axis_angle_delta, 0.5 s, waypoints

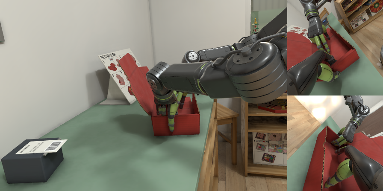R 540 -95 830, 24 14 -96, 9 98 17, 96, tips 15 -12 123, 24 103 125, 7 106 125, -10 40 66, -22 39 60. L 528 45 815, 3 -1 -100, -14 99 -1, 9, tips 16 -32 125, 23 -56 124, 6 -55 124, -10 -42 52, -22 -41 51. Base. Camera 327 803 1132, 35 -90 -25, -94 -34 -10

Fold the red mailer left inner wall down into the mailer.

right position: 0.1 0.0 -0.1; rotation: 0.15 0.99 0.04 0.1; thumb: 0.0 0.0 0.0; index: 0.0 0.3 -0.1; middle: 0.0 0.0 0.0; ring: 0.0 0.0 0.0; little: 0.0 0.0 0.0
left position: -0.4 0.3 -1.8; rotation: -0.09 0.99 0.10 2.0; gripper: 0.0; thumb: 0.0 -0.9 -0.2; index: 0.0 0.0 0.0; ring: 0.0 0.0 0.5; little: 0.1 0.0 0.0
